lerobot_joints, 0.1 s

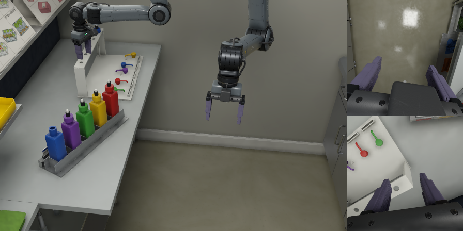R joints -10 -14 54 109 10 -93 14, 197 -495 262, 1 1 -100, 98 19 1, 58. L joints -18 3 9 124 20 -98 -2, 343 352 359, 16 7 -99, 42 -91 0, 94. Torso joints 776. Base. Camera 1325 870 1183, -64 -48 -60, -60 80 1
{"right_j1.pos": -9.6, "right_j2.pos": -13.5, "right_j3.pos": 54.2, "right_j4.pos": 109.4, "right_j5.pos": 9.7, "right_j6.pos": -92.9, "right_j7.pos": 13.7, "right_grip.pos": 62, "left_j1.pos": -17.7, "left_j2.pos": 3.3, "left_j3.pos": 9.1, "left_j4.pos": 124.3, "left_j5.pos": 20.4, "left_j6.pos": -98.3, "left_j7.pos": -2.2, "left_grip.pos": 100, "t1.pos": 775.5, "forward.pos": 0.0, "left.pos": 0.0, "turn_left.pos": 0.0}

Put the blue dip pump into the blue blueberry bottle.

{"right_j1.pos": -6.0, "right_j2.pos": -13.6, "right_j3.pos": 66.5, "right_j4.pos": 107.9, "right_j5.pos": 1.6, "right_j6.pos": -93.1, "right_j7.pos": -4.6, "right_grip.pos": 62, "left_j1.pos": -17.7, "left_j2.pos": 3.3, "left_j3.pos": 9.1, "left_j4.pos": 124.3, "left_j5.pos": 20.4, "left_j6.pos": -98.3, "left_j7.pos": -2.2, "left_grip.pos": 100, "t1.pos": 775.5, "forward.pos": 0.0, "left.pos": 0.0, "turn_left.pos": 0.0}
